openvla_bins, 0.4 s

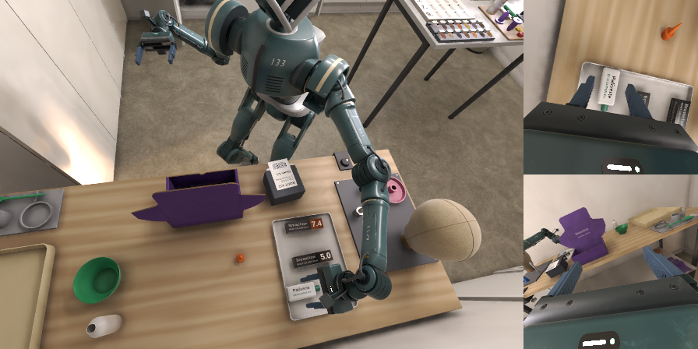R -394 -418 897, 1 93 -38, -100 2 4, 110. L 133 337 701, -57 44 69, -18 -89 42, 56. Base. Camera 853, 9 -44 -89

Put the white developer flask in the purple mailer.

128 128 128 128 128 128 255 126 141 159 127 128 128 130 128 128 128
